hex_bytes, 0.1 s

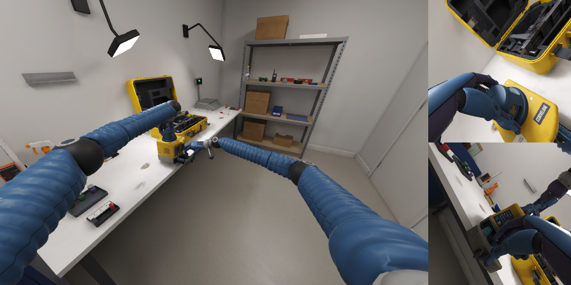R -155 573 821, -45 86 25, -88 -47 3, 37, tips 15 15 144, 24 68 142, 6 67 142, -8 32 70. L -294 437 864, 0 100 1, 78 1 -62, 84, tips 15 3 145, 23 -97 143, 6 -97 142, -10 -90 137. Camera 625, 1 49 87, 100 -1 0

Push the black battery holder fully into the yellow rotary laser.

8037D77A3800800800ADF800800800800800800800800800800800800800800800800800800682800800800800800800800800800800800800
